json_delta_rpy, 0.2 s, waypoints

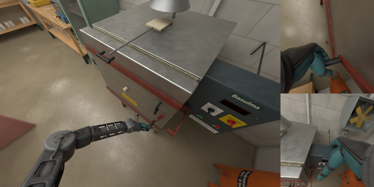R 274 -354 1699, 31 14 -94, 37 -93 -2, 96, tips 15 -12 123, 21 106 124, 4 106 125, -13 107 122. L 381 -131 915, -30 -89 -35, -34 -25 91, 39, tips 15 -20 125, 21 -74 125, 4 -74 125, -13 -75 121. Base. Camera 227 -15 1722, 52 -11 -85, -21 -98 0

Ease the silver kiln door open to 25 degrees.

{"right": {"position": {"x": 0.0, "y": 0.3, "z": 0.1}}, "left": {"position": {"x": 10.9, "y": 35.3, "z": 24.3}, "rotation": {"roll": 0.0, "pitch": 0.2, "yaw": -0.1}, "grip": 0.48, "thumb": {"thumb_x": 0.0, "thumb_y": 3.7, "thumb_z": 0.0}, "index": {"index_x": 0.0, "index_y": -3.7, "index_z": 0.0}, "middle": {"middle_x": 0.0, "middle_y": -3.7, "middle_z": 0.0}, "ring": {"ring_x": 0.0, "ring_y": -3.5, "ring_z": 0.0}}, "base": {"forward": 0.1, "left": 0.0, "turn_left": 0.0}}
